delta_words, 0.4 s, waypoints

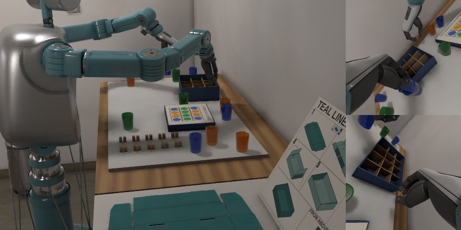R 143 497 1769, 16 99 -4, 33 -2 94, 14, tips 15 32 124, 22 61 125, 4 61 125. L -24 452 1925, -1 100 -1, -100 -1 8, 0, tips 15 -40 124, 22 -51 126, 5 -52 125. Base. Camera 613, -1 34 94, 100 3 0

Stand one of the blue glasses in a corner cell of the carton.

R right 51 down 13 near 101 tipaway 4 cw 23 tipleft 9 close 1t500500500i500500500m500499500 L right 81 down 16 away 58 tipaway 1 ccw 7t502488496i498509496m499503498 B500500500
